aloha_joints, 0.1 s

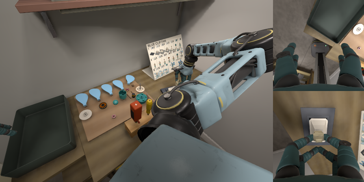R joints 56 131 -94 84 118 -62 -11, 87 -711 930, 4 -3 -100, 72 -70 4, 17, tips 18 -17 130, 19 17 131, -19 4 126, -19 -5 126. L joints 106 18 -92 76 -75 96 -31, 509 46 1080, 0 0 -100, 0 -100 0, 112, tips 19 66 131, 19 -66 131, -19 -66 131, -19 66 131. Torso joints 697. Base. Head -62 45. Camera 90 -75 1400, 33 -62 -71, -88 -47 0
[1.858, 0.307, -1.610, 1.326, -1.316, 1.682, -0.544, 1.00, 0.019, 0.066, 0.131, 0.019, -0.066, 0.131, -0.019, -0.066, 0.131, -0.019, 0.066, 0.131, 0.983, 2.287, -1.643, 1.459, 2.065, -1.079, -0.189, 0.16, 0.018, -0.017, 0.130, 0.019, 0.017, 0.131, -0.019, 0.004, 0.126, -0.019, -0.005, 0.126, 0.697, 0.000, 0.000, 0.000, -1.081, 0.784]

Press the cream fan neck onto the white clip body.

[1.858, 0.308, -1.611, 1.326, -1.316, 1.683, -0.545, 1.00, 0.019, 0.066, 0.131, 0.019, -0.066, 0.131, -0.019, -0.066, 0.131, -0.019, 0.066, 0.131, 0.992, 2.265, -1.653, 1.400, 2.069, -1.090, -0.216, 0.03, 0.019, 0.016, 0.110, 0.019, -0.031, 0.092, -0.019, -0.029, 0.098, -0.019, 0.028, 0.099, 0.697, 0.000, 0.000, 0.000, -1.081, 0.784]
